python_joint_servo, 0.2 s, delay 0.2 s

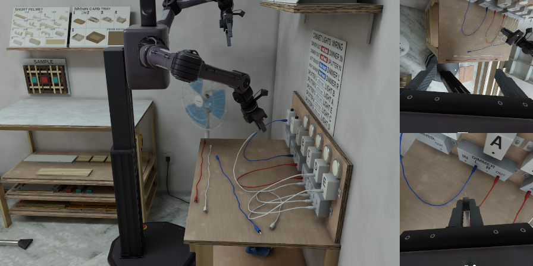R joints 91 66 -110 110 -39 -14 -79, 548 -231 1078, 49 24 -84, 44 -90 0, 11. L joints 160 55 -137 97 -76 58 129, 460 260 1408, 6 -49 -87, -7 -87 49, 110. Torso joints 911. Base. Camera 203 -1640 1622, 4 93 -37, 100 -5 -1
right.servo_j([1.593, 1.143, -1.928, 1.913, -0.677, -0.250, -1.378])
right.gripper.move(0.011)
left.servo_j([2.788, 0.967, -2.397, 1.698, -1.334, 1.009, 2.249])
left.gripper.move(0.110)
torso.move(0.911)
base.move(0.000, 0.000, 0.000)

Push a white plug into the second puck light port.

right.servo_j([1.601, 1.080, -1.910, 1.699, -0.754, -0.340, -1.070])
right.gripper.move(0.000)
left.servo_j([2.791, 0.965, -2.397, 1.696, -1.337, 1.012, 2.247])
torso.move(0.910)
